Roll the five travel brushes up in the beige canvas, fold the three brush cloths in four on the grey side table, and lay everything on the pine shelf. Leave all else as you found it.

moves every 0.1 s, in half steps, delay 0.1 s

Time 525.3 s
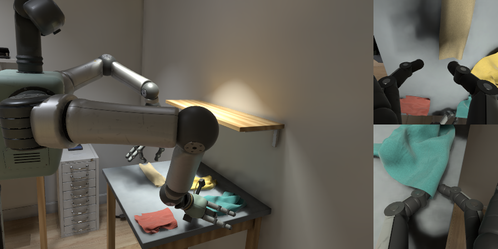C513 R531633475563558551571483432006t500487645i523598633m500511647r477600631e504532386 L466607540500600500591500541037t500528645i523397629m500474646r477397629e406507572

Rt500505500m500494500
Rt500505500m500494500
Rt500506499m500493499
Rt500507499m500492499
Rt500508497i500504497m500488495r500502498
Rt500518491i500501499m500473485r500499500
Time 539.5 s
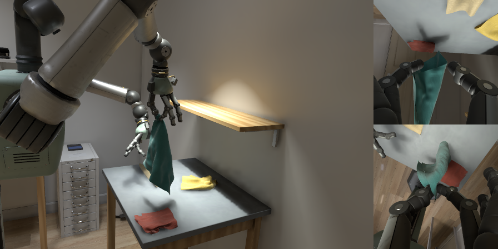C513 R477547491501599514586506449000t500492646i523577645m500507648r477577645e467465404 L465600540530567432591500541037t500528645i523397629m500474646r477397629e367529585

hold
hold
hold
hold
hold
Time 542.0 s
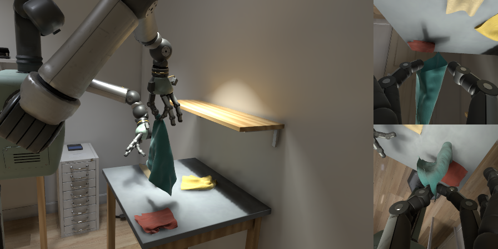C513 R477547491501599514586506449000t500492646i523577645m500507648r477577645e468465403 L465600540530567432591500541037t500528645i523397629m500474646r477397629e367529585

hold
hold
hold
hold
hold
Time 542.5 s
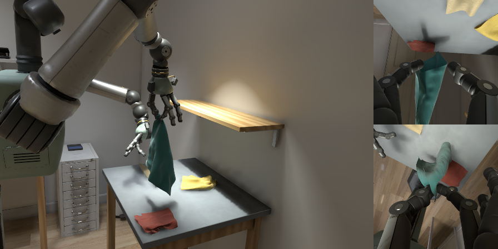C513 R477547491501599514586506449000t500492646i523577645m500507648r477577645e468465403 L465600540530567432591500541037t500528645i523397629m500474646r477397629e367529585

hold
hold
hold
hold
hold
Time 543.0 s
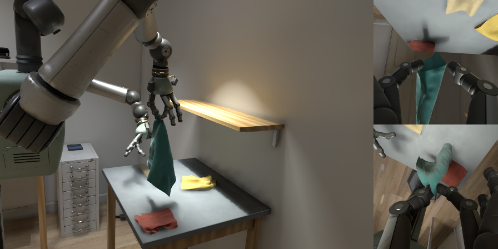C513 R477546491501599514586506449000t500492646i523577645m500507648r477577645e468465403 L465600540530567432591500541037t500528645i523397629m500474646r477397629e367529585

hold
hold
hold
hold
hold
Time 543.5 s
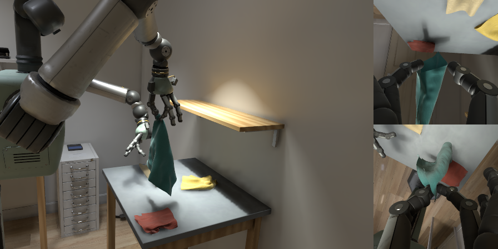C513 R477547491501599514586506449000t500492646i523577645m500507648r477577645e468465403 L465600540530567432591500541037t500528645i523397629m500474646r477397629e367529585

hold
hold
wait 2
L493492488497500498500
L487486480491500496500t500497500m500504500
L483484472486500493500t500496500
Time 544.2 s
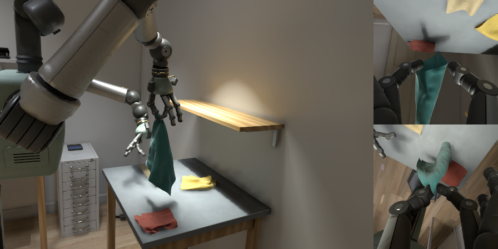C513 R477547491501599514586506449000t500492646i523577645m500507648r477577645e468465403 L464600539531566431591500540037t500528645i523397629m500474646r477397629e366529585

L481482466482500491500m500504500
L481484464481500492500t500496500m500504500
L484486463483500493500t500496500m500504500
L487488465486500493500t500501500m500501500
L490490465487500494500t500494498i500502501m500510497r500502501
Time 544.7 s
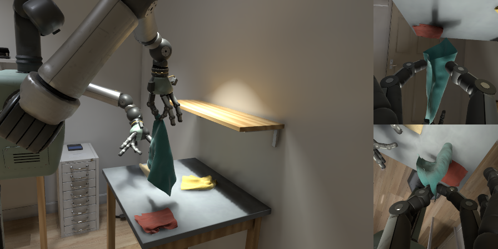C513 R477546491501599514586506449000t500492646i523577645m500507648r477577645e468465403 L460596532534554423591500541028t500524644i523397629m500478646r477397629e359533584

L492492464489500495500t500500501i500500499m500501500r500501500
L497494465491500496500t500498500i500500499m500503499
L500496467493500496500t500491498i500502502m500512496r500503503
L505496467495500497500t500499500i500499500m500498501r500499499
L507498467t500495499m500506499r500501501
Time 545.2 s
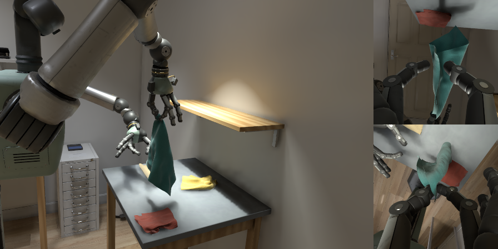C513 R477546491501599514586506449000t500492646i523577645m500507648r477577645e468465404 L459594522537543418591500541018t500521644i523398629m500485645r477399630e356535584

L512500467t500503501m500492503r500498498e523494505
L512504467e526494505
L512508467t500503501e527498503
Re493496503 L511510469
L510508473
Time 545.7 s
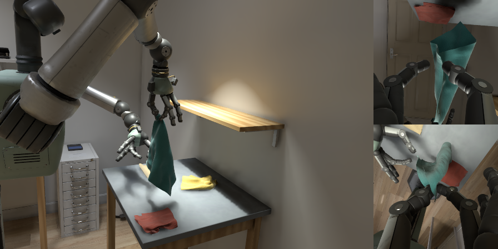C513 R477547491501599514586506449000t500492646i523577645m500507648r477577645e468465404 L462595514536542417592500540019t500520644i523397629m500482646r477398629e362534585

L507506478
L505506484
L502502489
hold
hold
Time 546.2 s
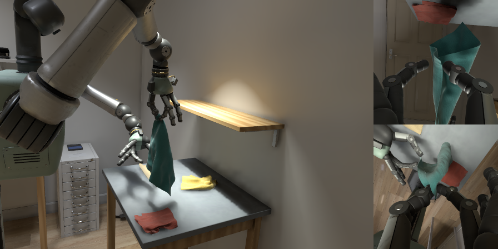C513 R477547491501599514586506449000t500492646i523577645m500507648r477577645e467465404 L464597509537542417591500540021t500520645i523397629m500482646r477398629e366534585

hold
L499498497
hold
hold
hold
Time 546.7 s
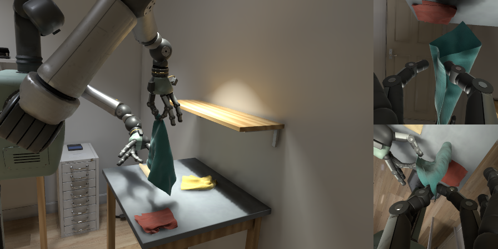C513 R477547491501599514586506449000t500492646i523577645m500507648r477577645e467465403 L464597509537542417591500540021t500520645i523397629m500482646r477398629e366534585

hold
L499498497m500501500
Lt500496500m500504500
L502500497m500505500
L502500497m500505500
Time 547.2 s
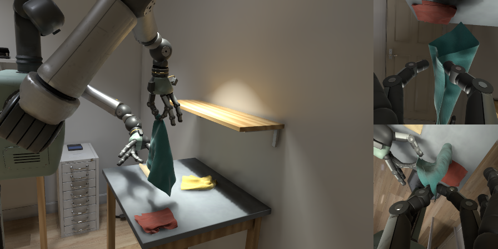C513 R477547491501599514586506449000t500492646i523577645m500507648r477577645e467465403 L464597509537542417591500540020t500520645i523397629m500482646r477398629e366534585

Lt500496500m500505500
Lt500496500m500505500
L499498497t500496500m500505500
Lt500496500m500505500
Lt500496500m500505500
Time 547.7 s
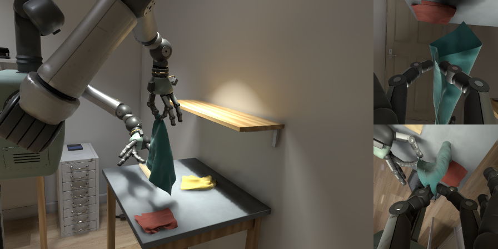C513 R477547491501599514586506449000t500492646i523577645m500507648r477577645e467465403 L464597509537542417591500540007t500514645i523397629m500490647r477398629e367534585

Lt500496500m500505500
Lt500496500m500505500
Lt500496501m500506500
Lt500495500
Lt500494500m500506499
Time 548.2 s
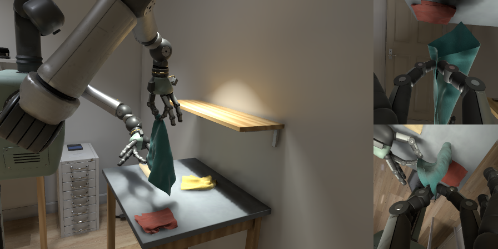C513 R477547491501599514586506449000t500492646i523577645m500507648r477577645e467465403 L465597509537542417591500540000t500511646i523397629m500494648r477398629e367534585

Lt500493497m500511495
Lt500483491i500503502m500526485r500503503
Lt500474485i500506505m500539473r500505505
Lt500471483i500506505m500542469r500506505
Li500506505r500506505
Li500506505r500506505
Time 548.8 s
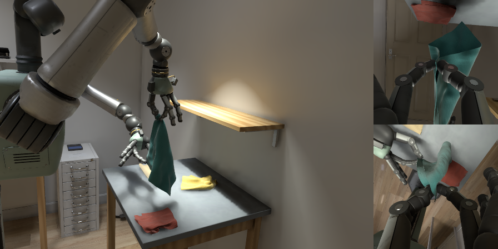C513 R477547491501599514586506449000t500492646i523577645m500507648r477577645e467465403 L465597509537542417591500540000t500510646i523402633m500494648r477401633e367534585

Li500507505r500507505
Li500507505
Li500504503r500506504
Li500504503r500506504 B499503500
Li500502501r500506504 B494511500
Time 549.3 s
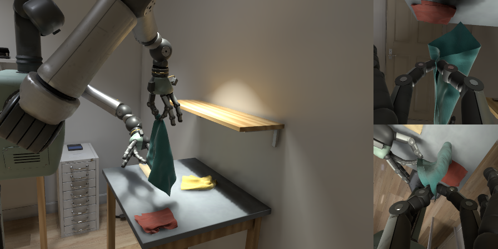C513 R477547491501599514586506449000t500492646i523577645m500507648r477577645e467465403 L465597509537542417591500540000t500510646i523411640m500494648r477410639e367534585

Li500501500r500504502 B486524500
Lr500501501 B479536500
B474545500
Lr500501500 B471550500
Lr500498499 B471551500
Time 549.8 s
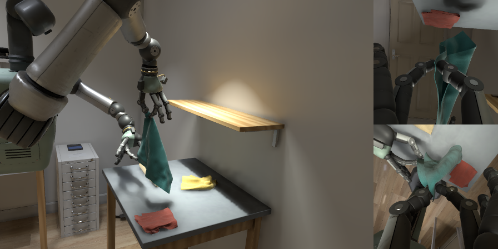C513 R464546500501599514586506449000t500492646i523577645m500507648r477577645e453464413 L451597518537542417591500540000t500510646i523416643m500494648r477414642e353534595

B473547500
Lr500500499 B476541500
Lr500499499 B482531500
Lr500499499 B490519500
hold
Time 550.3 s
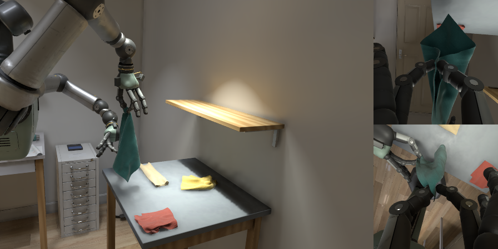C513 R441546518502599514586506449000t500492646i523577645m500507648r477577645e431465429 L428597535537542417591500541000t500510646i523417644m500494648r477416643e332534611

hold
hold
hold
hold
hold
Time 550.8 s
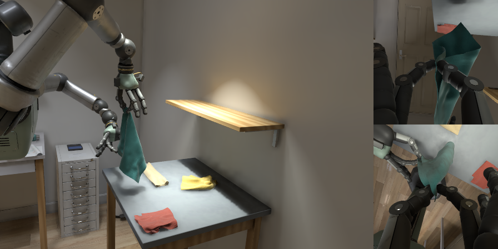C513 R441547517501599514585507449000t500492646i523577645m500507648r477577645e430465430 L429597535536542417591500540000t500510646i523417644m500494648r477416643e330534612

hold
hold
hold
hold
hold
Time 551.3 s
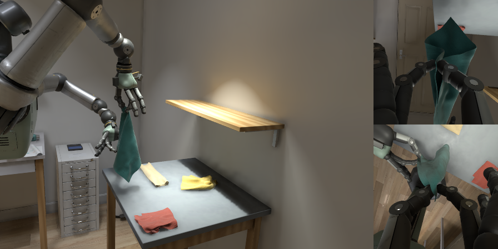C513 R440547518501599514586506449000t500492646i523577645m500507648r477577645e430465431 L428597536537542417591500540000t500510646i523417644m500494648r477416643e330534612

hold
hold
hold
hold
hold
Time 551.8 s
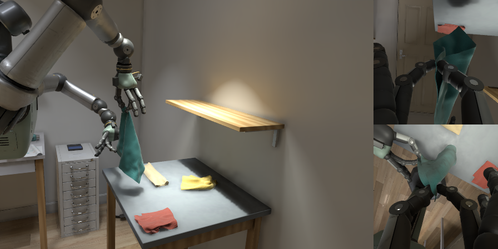C513 R440547518501599514586506449000t500492646i523577645m500507648r477577645e430465431 L428597536537542417591500540000t500510646i523417644m500494648r477416643e330534612

hold
hold
hold
hold
hold
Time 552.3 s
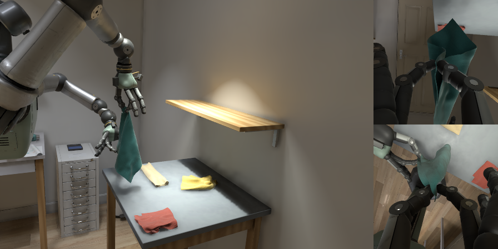C513 R440546518501599514586506449000t500492646i523577645m500507648r477577645e430465431 L428597536537542417591500540000t500510646i523417644m500494648r477416643e330534612

hold
hold
hold
hold
hold
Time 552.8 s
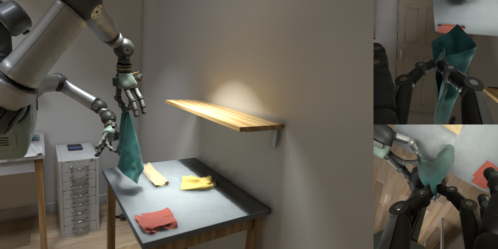C513 R440547518501599514586506449000t500492646i523577645m500507648r477577645e430465431 L428597536537542417591500540000t500510646i523417644m500494648r477416643e330534612

hold
hold
hold
hold
hold
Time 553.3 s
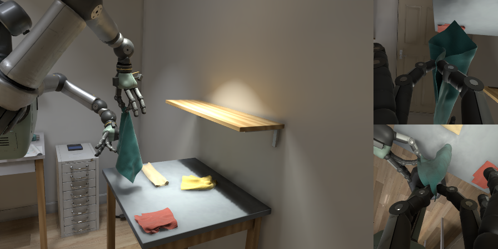C513 R440547518501599514586506449000t500492646i523577645m500507648r477577645e430465431 L428597536537542417591500540000t500510646i523417644m500494648r477416643e330534612

hold
hold
hold
hold
hold
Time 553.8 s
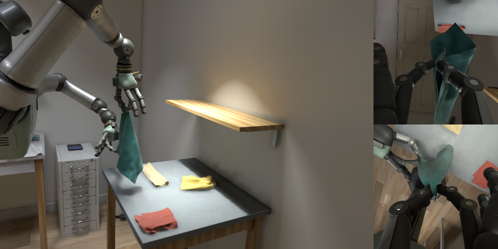C513 R440547518501599514586506449000t500492646i523577645m500507648r477577645e430465431 L428597536537542417591500540000t500510646i523417644m500494648r477416643e330534612

hold
hold
hold
hold
hold
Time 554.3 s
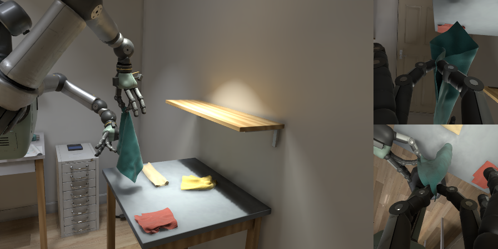C513 R440547518501599514586506449000t500492646i523577645m500507648r477577645e430465431 L428597536537542417591500540000t500510646i523417644m500494648r477416643e330534612

hold
hold
hold
R503498495499506504500 L502494501503500502500
R510498492501514510500 L504490505506500502500
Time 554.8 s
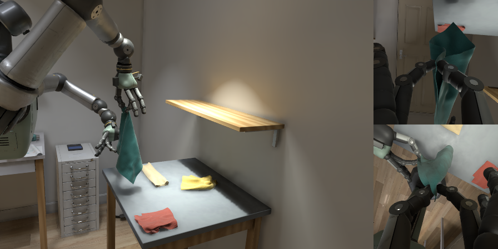C513 R440547518501599514586506449000t500492646i523577645m500507648r477577645e430465431 L428597536537542417591500540000t500510646i523417644m500494648r477416643e330534612

R518500490502522516500 L507486507509500504500
R521500490502526518500 L509484508511498505500
R522498488501526520500 L511482509511498505500
R520498487501528520500 L508480510511500505500
R519500489501528520500 L508480510513500506500
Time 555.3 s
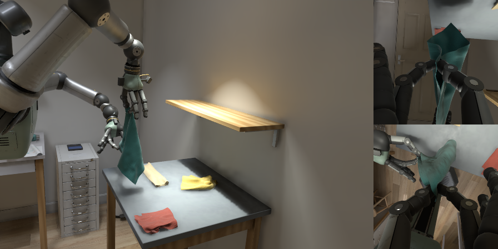C513 R445546517490598516572518433000t500492646i523577645m500507648r477577645e436469428 L430594539536550421591500541000t500510646i523417644m500494648r477416643e331532612

R521498490501528520500 L510480511513500506500
R522500488501526520500 L511480512511500505500
R520500487502526518500 L510480511511500505500
R519500489502528518500 L509480508511500505500
R519500489501528520500 L511478509513500506500
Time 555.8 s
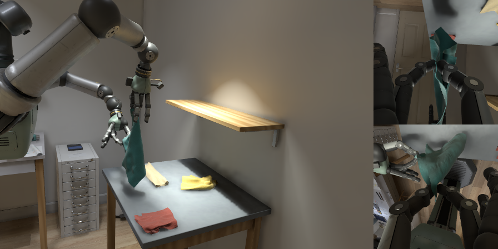C513 R450547515476595521548531418000t500492646i523577645m500507648r477577645e444476423 L433589543533560427591500542000t500510646i523417644m500494648r477416643e334527612

R520500487501526520500 L510478511512498508500
R520502487501526520500 L508476513511498505500
R519504489501528520500 L508476513511500505500
R519504489502528518500 L510474511511500505500
R520504487503528521500 L511474509513500506500
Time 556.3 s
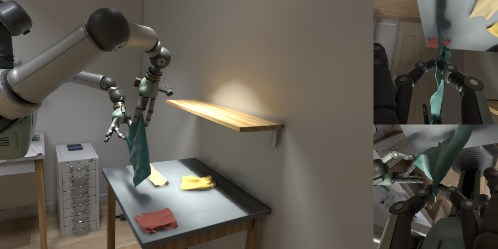C513 R456547513465589530519538409000t500492646i523577645m500507648r477577645e451484417 L435584547530569434591501542000t500510646i523417644m500494648r477416643e338522611

R519504486503528521500 L511476509513500506500
R520506487501528520500 L513476506511500505500
R519506489502526518500 L512478503511500505500e525466490
R519508489502526518500 L513476506513498506500
R518508488501528520500 L512476503513498506500
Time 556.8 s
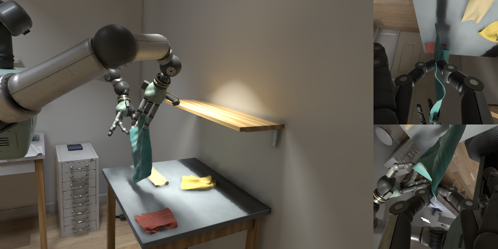C513 R462548510459581542487540409000t500492646i523577645m500507648r477577645e456494409 L439578550527577442590501543000t500510646i523417644m500494648r477416643e344514609

R518510488501528520500 L513478502511500505500
R518514488501528520500 L515478503511500505500
R519514489501528520500 L515478503511500505500
R518514488503528521500 L513480502511500505500
R517516489503528521500 L513482502511498505500
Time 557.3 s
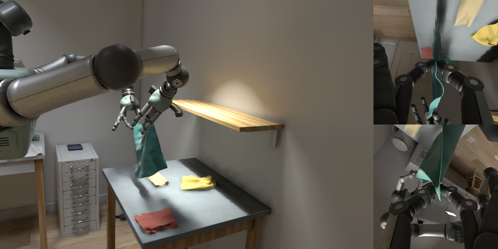C513 R467552508457572554457536417000t500492646i523577645m500507648r477577645e460505400 L443572552523584451590500544000t500510646i523417644m500494648r477416643e351506606

R517518489501526520500 L515484503513498506500
R517518489502526518500 L515486503513500506500
R518518488502526518500 L516488501511500505500
R519518489501528520500 L514488500511498505500
R517518489501528520500 L516490498511498505500
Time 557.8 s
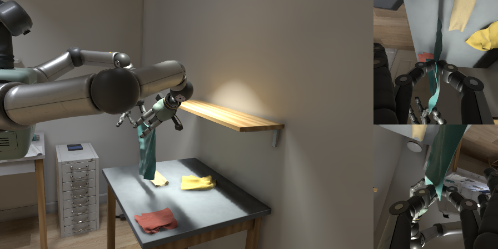C513 R473557506459563566432527432000t500492646i523577645m500507648r477577645e461516390 L447569553519590461590500544000t500510646i523417644m500494648r477416643e359499600

R515520491501528520500 L516492498511500505500
R517520489502526518500 L517492497513500506500
R517522489502526518500 L518492495513500506500
R515522491501528520500 L518492495511500505500
R514522493501526517500m500456468e491524480 L516494494509498504500
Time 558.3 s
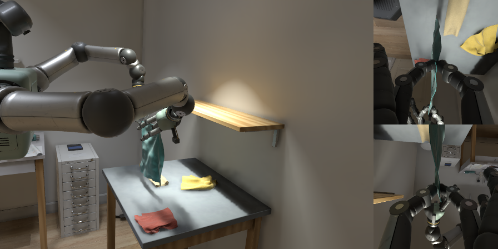C513 R478562503466555577413513452000t500496644i523577645m500509650r477577645e459527382 L452567552514595471589500545000t500510646i523417644m500494648r477416643e368493593

R508520491502520516500t500523486e490514482 L513496494509498504500
R504516493501516513500t500521487e495514485 L509496497508500503500
R503510495501512510500t500520488e497514493 L504498498506500502500
R501504498e500508500 L502500501
R500500500500502500500e501502503 L499500502
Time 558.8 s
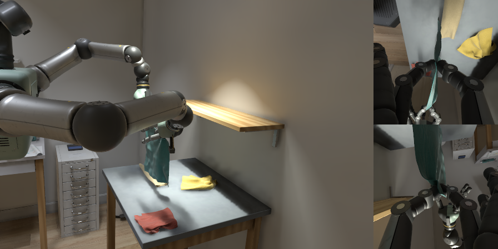C513 R482567502474550583405500470000t500499642i523577645m500509650r477577645e457531377 L456566551511597479589500545000t500510646i523417644m500494648r477416643e375490587

Re501500506
hold
hold
hold
hold
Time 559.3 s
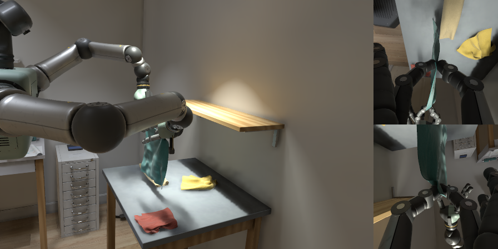C513 R482567502475550583404500471000t500499642i523577645m500509650r477577645e457532376 L456566551511597479589500546000t500510646i523417644m500494648r477416643e375490587

hold
hold
R496498502 L496500502
hold
R496498502 L496498502
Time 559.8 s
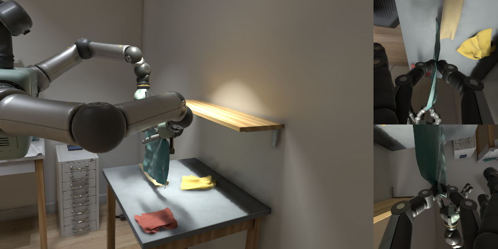C513 R482567502475550583404500471000t500499642i523577645m500509650r477577645e457532376 L456566551511597479589500546000t500510646i523417644m500494648r477416643e375490587

hold
hold
hold
hold
hold
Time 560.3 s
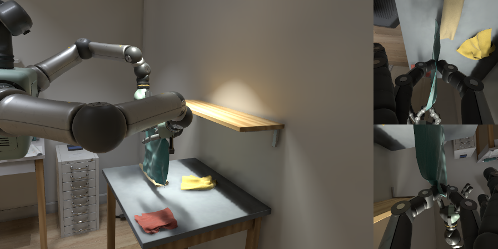C513 R482567502474550583404500470000t500499642i523577645m500509650r477577645e457532377 L456566552511597479589500546000t500510646i523417644m500494648r477416643e375490587

hold
hold
hold
hold
hold
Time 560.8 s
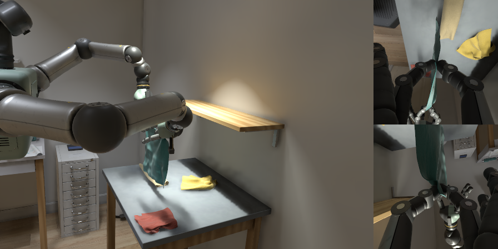C513 R482567502474550583404500470000t500499642i523577645m500509650r477577645e457532377 L456566552511597479589500546000t500510646i523417644m500494648r477416643e375490587

hold
hold
hold
hold
hold
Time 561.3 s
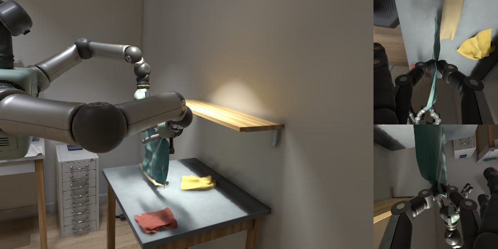C513 R482567502475550583404500470000t500499642i523577645m500509650r477577645e457532377 L456566552511597479589500546000t500510646i523417644m500494648r477416643e375490587

hold
hold
hold
hold
hold
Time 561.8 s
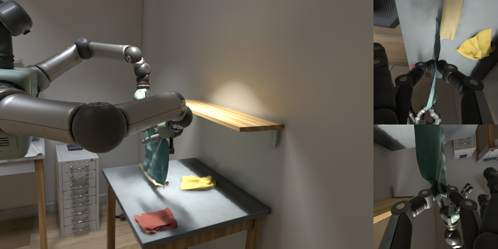C513 R482567502475550583404500470000t500499642i523577645m500509650r477577645e457532377 L456566552511597479589500546000t500510646i523417644m500494648r477416643e375490587

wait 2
R497506498 L496508499
R497516498 L494518498
R492526497 L492528497497500501500
R491530496 L489532498
R487532494 L486534496
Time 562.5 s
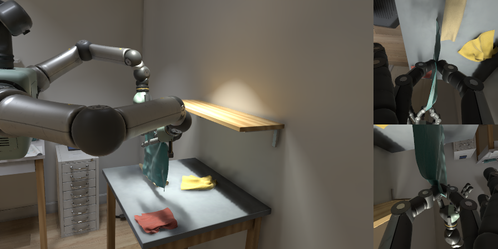C513 R481571502474550583404500470000t500499642i523577645m500509650r477577645e457533376 L456571551511597478589501546000t500510646i523417644m500494648r477416643e375492588

R484530492 L483532494
R480530490 L481528492
R477528487 L476528489
R474528488 L474530488e495510508
R473528487 L473528487
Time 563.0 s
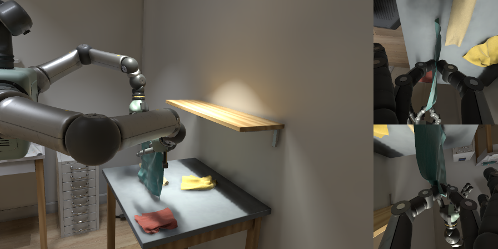C513 R477580499475550583404500471000t500499642i523577645m500509650r477577645e455537373 L451580549511597478589501546000t500510646i523417644m500494648r477416643e374496592

R473528487 L473526487
R473526487 L473524487
R473524487499500502500 L474524488
R474524485499502502500 L473526487
R474524485499502502500 L473526487
